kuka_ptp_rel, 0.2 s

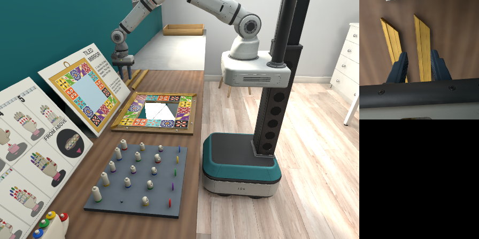R joints -8 58 74 0 50 -82, 712 89 57, -2 0 -100, 100 -1 -2, 36. Torso joints 505. Base. Camera 262 1230 502, 11 -84 -53, -99 -11 -3

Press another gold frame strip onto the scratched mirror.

PTP_REL {A1 0.17, A2 1.03, A3 -1.89, A4 -0.01, A5 0.88, A6 -0.17}
